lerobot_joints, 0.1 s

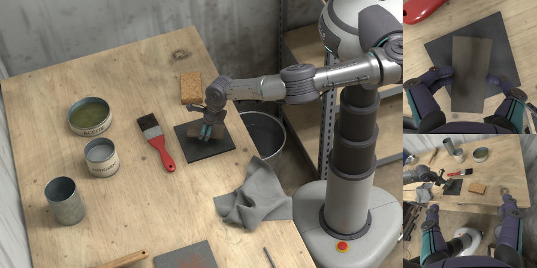R joints 153 110 81 144 -78 -85 126, 237 -270 313, 75 27 -60, 19 -96 -19, 83, tips 0 -50 96, 8 49 97, -8 49 97. L joints 89 -4 56 46 104 48 -65, 471 -9 43, 31 -13 -94, -45 -89 -2, 39, tips 0 26 85, 8 -25 85, -8 -25 84. Torso joints 423. Camera 730 1176 1436, -14 -64 -76, -95 31 -9
{"right_j1.pos": 152.7, "right_j2.pos": 109.9, "right_j3.pos": 81.5, "right_j4.pos": 143.8, "right_j5.pos": -77.8, "right_j6.pos": -85.5, "right_j7.pos": 125.5, "right_grip.pos": 100, "right_thumb_x.pos": 0.0, "right_thumb_y.pos": -49.8, "right_thumb_z.pos": 96.1, "right_index_x.pos": 7.6, "right_index_y.pos": 49.0, "right_index_z.pos": 96.9, "right_middle_x.pos": -7.6, "right_middle_y.pos": 49.0, "right_middle_z.pos": 96.9, "left_j1.pos": 89.2, "left_j2.pos": -4.4, "left_j3.pos": 56.1, "left_j4.pos": 46.4, "left_j5.pos": 104.1, "left_j6.pos": 47.8, "left_j7.pos": -65.3, "left_grip.pos": 47, "left_thumb_x.pos": 0.0, "left_thumb_y.pos": 25.6, "left_thumb_z.pos": 84.9, "left_index_x.pos": 7.6, "left_index_y.pos": -24.8, "left_index_z.pos": 84.7, "left_middle_x.pos": -7.6, "left_middle_y.pos": -25.3, "left_middle_z.pos": 84.4, "t1.pos": 422.9}

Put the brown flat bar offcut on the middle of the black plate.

{"right_j1.pos": 152.7, "right_j2.pos": 109.9, "right_j3.pos": 81.5, "right_j4.pos": 143.9, "right_j5.pos": -77.8, "right_j6.pos": -85.5, "right_j7.pos": 125.6, "right_grip.pos": 100, "right_thumb_x.pos": 0.0, "right_thumb_y.pos": -49.8, "right_thumb_z.pos": 96.1, "right_index_x.pos": 7.6, "right_index_y.pos": 49.0, "right_index_z.pos": 96.9, "right_middle_x.pos": -7.6, "right_middle_y.pos": 49.0, "right_middle_z.pos": 96.9, "left_j1.pos": 82.6, "left_j2.pos": -10.5, "left_j3.pos": 57.2, "left_j4.pos": 33.5, "left_j5.pos": 104.9, "left_j6.pos": 48.4, "left_j7.pos": -70.8, "left_grip.pos": 29, "left_thumb_x.pos": 0.0, "left_thumb_y.pos": 9.2, "left_thumb_z.pos": 77.4, "left_index_x.pos": 7.6, "left_index_y.pos": -10.8, "left_index_z.pos": 79.7, "left_middle_x.pos": -7.6, "left_middle_y.pos": -11.8, "left_middle_z.pos": 79.9, "t1.pos": 423.0}
